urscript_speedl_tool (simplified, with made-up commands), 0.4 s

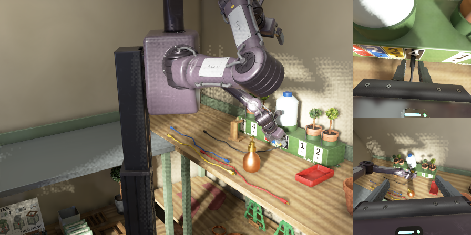R 297 136 1234, 42 50 76, 84 11 -54, 110. L 506 705 1651, 55 77 33, 51 1 -86, 28. Base. Camera 758, -1 32 95, 100 4 0

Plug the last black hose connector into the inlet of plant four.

right: speedl(in_tool([0.000, -0.001, 0.000, 0.00, 0.00, 0.00]), a=5)
right: rq_move(0)
left: speedl(in_tool([0.017, -0.129, -0.132, 0.29, -0.01, -0.35]), a=5)
left: rq_move(191)
set_base([0.000, 0.000, 0.000])
